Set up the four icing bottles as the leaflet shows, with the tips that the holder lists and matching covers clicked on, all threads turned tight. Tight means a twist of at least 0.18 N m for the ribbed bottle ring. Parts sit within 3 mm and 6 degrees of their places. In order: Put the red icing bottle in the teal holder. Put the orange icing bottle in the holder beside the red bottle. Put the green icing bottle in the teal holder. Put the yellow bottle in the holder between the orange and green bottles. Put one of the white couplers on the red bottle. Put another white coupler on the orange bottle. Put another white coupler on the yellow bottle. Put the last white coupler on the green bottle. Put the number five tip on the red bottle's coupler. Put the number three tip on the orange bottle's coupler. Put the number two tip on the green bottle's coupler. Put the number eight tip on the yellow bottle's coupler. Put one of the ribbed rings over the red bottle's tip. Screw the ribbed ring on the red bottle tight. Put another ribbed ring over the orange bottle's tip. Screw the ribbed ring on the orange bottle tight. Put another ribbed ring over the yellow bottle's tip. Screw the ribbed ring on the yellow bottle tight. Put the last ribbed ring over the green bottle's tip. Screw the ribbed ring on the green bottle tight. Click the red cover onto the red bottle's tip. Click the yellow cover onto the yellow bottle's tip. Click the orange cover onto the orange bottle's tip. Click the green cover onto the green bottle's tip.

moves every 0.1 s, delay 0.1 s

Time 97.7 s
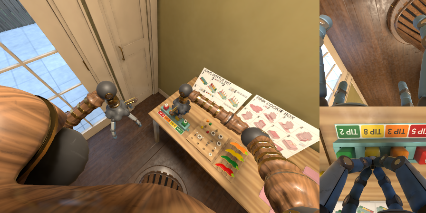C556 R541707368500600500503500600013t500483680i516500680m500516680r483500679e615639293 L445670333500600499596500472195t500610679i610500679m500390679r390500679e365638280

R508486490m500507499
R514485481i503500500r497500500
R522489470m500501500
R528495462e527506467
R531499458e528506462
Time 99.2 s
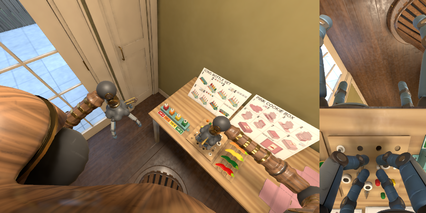C556 R583712313500600501502499600028t500476679i523500679m500524679r476500679e648641235 L445670334500600499596500472195t500610679i610500679m500390679r390500679e364638280

R527515463
R523516470
R517517478
R509514487
R503510494
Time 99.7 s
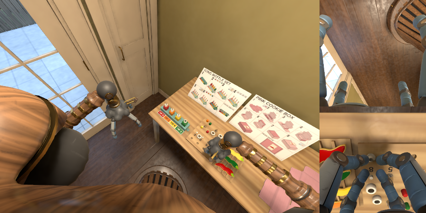C556 R595722298500600500502500600028t500476679i523500679m500524679r476500679e654634214 L445670334500600499596500472195t500610679i610500679m500390679r390500679e364638281

R500505498
hold
hold
hold
R500504500
R499508500
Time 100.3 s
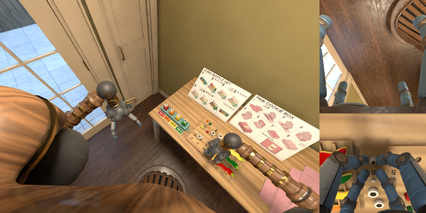C556 R596724297500600500502500600028t500476679i523500679m500524679r476500679e654634212 L445670334500600499596500472195t500610679i610500679m500390679r390500679e364638281

R499510500
R499509500
hold
R500501499
hold
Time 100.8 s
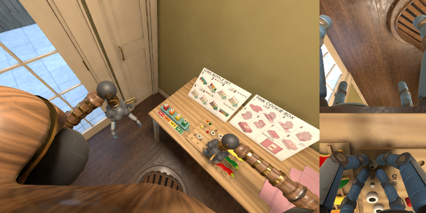C556 R595728297500600500502500600028t500476679i523500679m500524679r476500679e652635213 L445670334500600499596500472195t500610679i610500679m500390679r390500679e364638281

hold
Rt500503500i496500500m500497500r503500500
Rt500505500i494500500m500495500r505500500
Rt500505500r506500500
Rt500505500i494500500m500495500r506500500
Rt500505500i494500500m500495500r506500500
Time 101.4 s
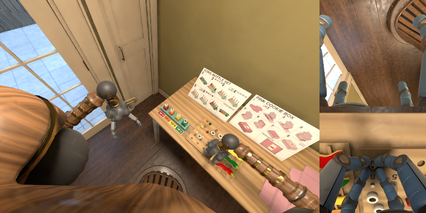C556 R595728297500600500502500600019t500481679i518500679m500520679r481500679e652635213 L445670334500600499596500472195t500610679i610500679m500390679r390500679e364638281

R500499499500501500500t500505500i494500500m500495500r506500500
Rt500505500i493500499m500494500r506500499
Rt500505500i493500499m500494500r507500499
R500501499t500501500i498500499m500494500r502500499
Rt500503498i495500497m500497498r505500497
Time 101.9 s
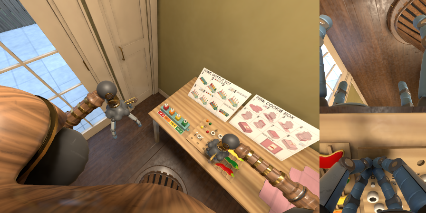C556 R595728297500600500503500600008t500486680i513500681m500514680r486500681e652635213 L445670334500600499596500472195t500610679i610500679m500390679r390500679e364638281

R500498500t500506496i490500494m500493495r509500494
R499491501500499500500t500508496i488500493m500492494r511500494
R495483505
R491478511i489500494
R484477521i489499494
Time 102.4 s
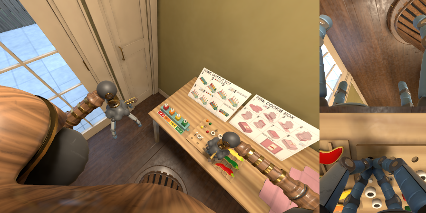C556 R594723299500600500502500600006t500487679i513500680m500513679r486500680e653635214 L445670334500600499596500472195t500610679i610500679m500390679r390500679e364638281

R477478530m501491495
R474479535
R473481537
R472482537
R473482537
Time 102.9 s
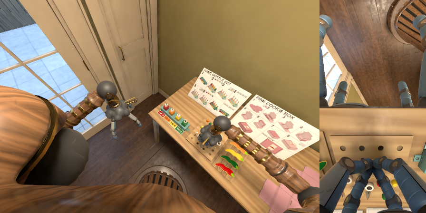C556 R581711317500600499502501600006t500487679i513500680m500513679r486500680e648641234 L445670334500600499596500472195t500610679i610500679m500390679r390500679e364638281

R473481537
R473482537
R472485537e481499547
R472487538e481496546
R473490537502500500500e480496543
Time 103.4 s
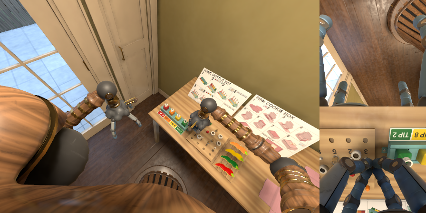C556 R565702339500600499502501600006t500487679i513500680m500513679r486500680e637644261 L445670334500600499596500472195t500610679i610500679m500390679r390500679e364638280

R475494534e480495538
R481500528
R486506520
R493509511
R499509503
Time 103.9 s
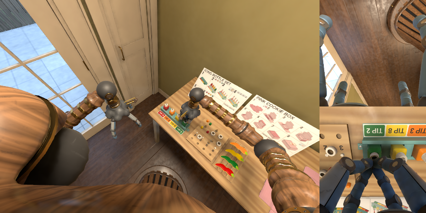C556 R553702354500600499502501600006t500487679i513500680m500513679r486500680e627642280 L445670333500600499596500472195t500610679i610500679m500390679r390500679e365638280

R501505499
hold
hold
hold
R501500499
R501502499
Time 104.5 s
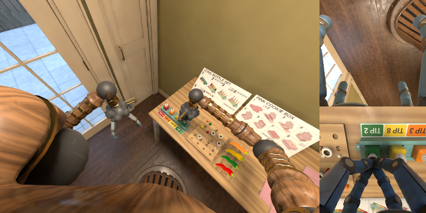C556 R553704355500600500502500600006t500487679i513500680m500513679r486500680e626643280 L445670333500600499596500472195t500610679i610500679m500390679r390500679e365638280

R502504499
R502504499
R501504499
R500505499
R501505499
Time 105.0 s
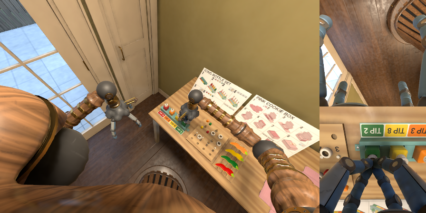C556 R553706355500600500502500600006t500487679i513500680m500513679r486500680e625643279 L445670333500600499596500472195t500610679i610500679m500390679r390500679e364638280

R501505498
R500504498
R501499499
R501499499
hold
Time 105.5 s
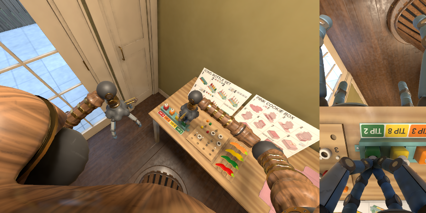C556 R554707355500600501502499600006t500487679i513500680m500513679r486500680e625644279 L445670333500600499596500472195t500610679i610500679m500390679r390500679e365638280

hold
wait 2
Rt500505497i491498496m500492496r509500495
Rt500502499i496499498m500497498r504500498
Rt500499500i501500500m500501500r499500500
Rt500499500
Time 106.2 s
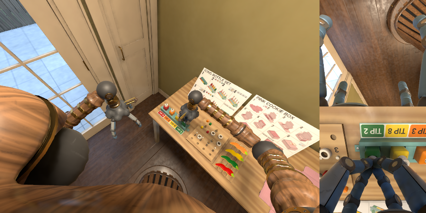C556 R554707355500600500502500600007t500487680i513500680m500514679r486500680e625644279 L445670333500600499596500472195t500610679i610500679m500390679r390500679e365638280

Rt500498500i502500500m500502500r498500500
Rt500498500i502500500m500503500r498500500
R501496498t500496500i505500500m500505500r495500500
R502491497t500491499i511500499m500510500r491500499
R507487494i509500499m500507500r493500499
R513485489t500495499i506500499
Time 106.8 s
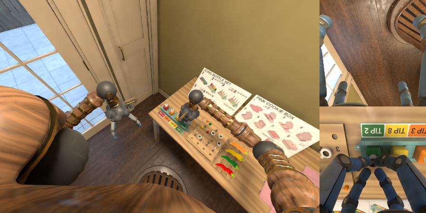C556 R554705354500600501502499600022t500479679i520500679m500521679r479500679e626644278 L445670333500600499596500472195t500610679i610500679m500390679r390500679e365638280

R521489481500501500500
R529496475500503500500e519501472
R533503471499506500500e519504465
R535508469499509500500e516506459
R535512469499510500500e514507456
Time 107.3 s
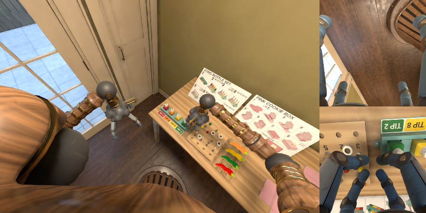C556 R568703343500600501509499600027t500476678i524500679m500524679r476500679e634644265 L445670333500600499596500472195t500610679i610500679m500390679r390500679e364638280

R535514470499511500500e512505457
R535515470499511499500
R535515470499510499500
R534515471499510500500
R531514473499509500500
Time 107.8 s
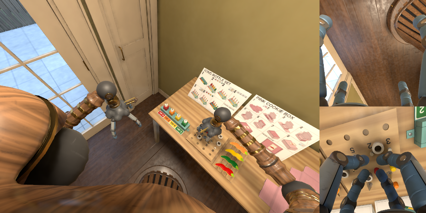C556 R588711326500600500529500596027t500476678i524500679m500524679r476500679e641647239 L445670334500600499596500472195t500610679i610500679m500390679r390500679e364638280

R523515479500505500500
R516516486500502500500
R509513492
R503509496
hold
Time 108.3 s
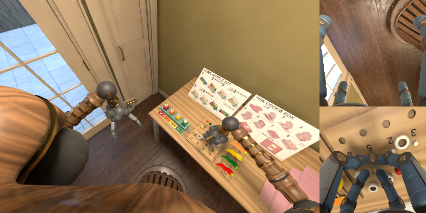C556 R598719318499600500536500593027t500476678i524500679m500524679r476500679e643647224 L445670334500600499596500472195t500610679i610500679m500390679r390500679e364638281

R500501499
hold
hold
R500503500
R499507500
R499514500
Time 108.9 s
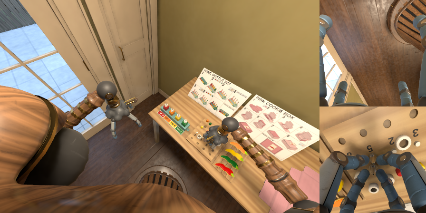C556 R598721318500600500536500593027t500476678i524500679m500524679r476500679e642647224 L445670334500600499596500472195t500610679i610500679m500390679r390500679e364638280

R500518500500500499500
R500515499
R500509499
R500504499
R500501499
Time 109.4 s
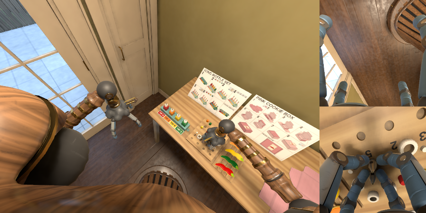C556 R598728319501600500536500593027t500476678i524500679m500524679r476500679e641649224 L445670334500600499596500472195t500610679i610500679m500390679r390500679e364638280

hold
hold
Rt500504500i495500500m500495500r505500500
hold
Rt500504500m500494500r505500500
Rt500504501i495500500m500494500r506500500
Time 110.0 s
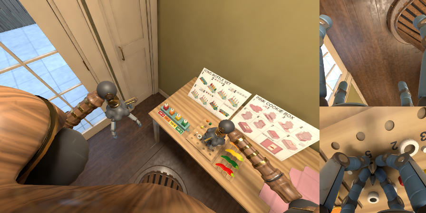C556 R598729319500600500536500593021t500480679i520500679m500520679r480500679e641649224 L445670334500600499596500472195t500610679i610500679m500390679r390500679e364638280

R500499499500501500500t500504501i495500500m500494500r505500500
Rt500505500i495500500m500494500r506500500
Rt500502498i497500498m500496498r504500498
Rt500505496i493500495m500492494r508500495
R500496499t500507496i490500494m500489493r510500493
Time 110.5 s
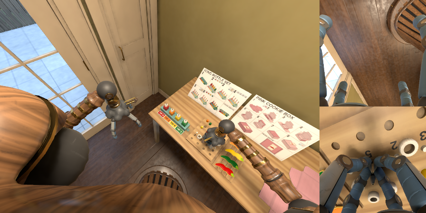C556 R598728319500600500537500593014t500482680i518500680m500516680r483500680e640649224 L445670334500600499596500472195t500610679i610500679m500390679r390500679e364638280

R500489499500499500500i491500495m500490494e505495503
R498479501t500506497r509500495e507494506
R494472505
R484472514500499500500
R474474523500497500500
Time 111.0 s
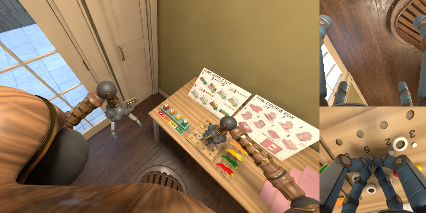C556 R595718321501600500536500593013t500483679i517499679m500516679r484500679e642647227 L445670334500600499596500472195t500610679i610500679m500390679r390500679e364638281

R468477529500496500500
R465481533500495500500
R463482534500495500500e486500551
R463482533501495500500e486496551
R463483533501494500500e484494549
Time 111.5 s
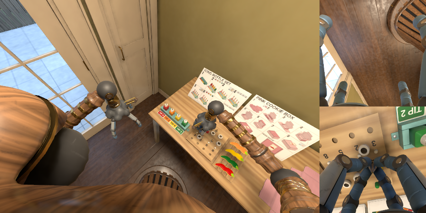C556 R577707338500600499528501596013t500483679i517499679m500516679r484500679e636649250 L445670334500600499596500472195t500610679i610500679m500390679r390500679e364638280

R464484533501494500500e482492549
R463488534501495501500e480491548
R462492535501495501500e478490546
R462495535501494501500i491502496m499491496r508499496e475489544
R463497535502494500500e474487542
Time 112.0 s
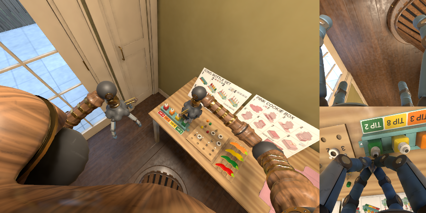C556 R555700357500600499517501598013t500483679i517499679m500516679r484500679e625644278 L445670333500600499596500472195t500610679i610500679m500390679r390500679e364638280

R463498535502494500500e472486540
R463498535502495501500e470484539
R463498535501495501500
R463498536501494501500
R464498535502495501500
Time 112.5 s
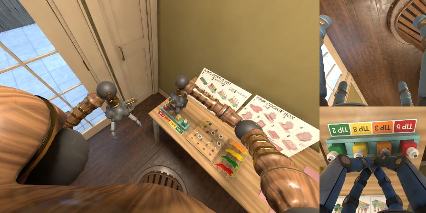C556 R533700377500600498506502600013t500483679i517500679m500516679r484500679e608636301 L445670333500600499596500472195t500610679i610500679m500390679r390500679e365638280

R466499533502497501500e464481530
R472502528
R480506521502499500500
R489509512
R498509504
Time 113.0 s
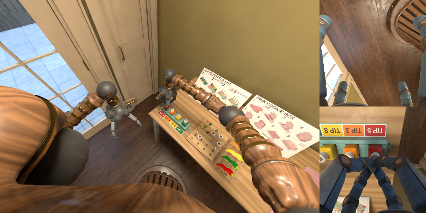C556 R517701392500600499502501600013t500483679i517500679m500516679r484500679e589627315 L445670333500600499596500472195t500610679i610500679m500390679r390500679e365638280

R502505500
hold
hold
Ri491500495m499490495
hold
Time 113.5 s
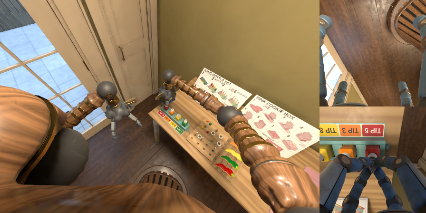C556 R516703393500600500502500600013t500483679i517500679m500516679r484500679e587627316 L445670333500600499596500472195t500610679i610500679m500390679r390500679e365638280

hold
R502499499
hold
hold
hold
R501500498
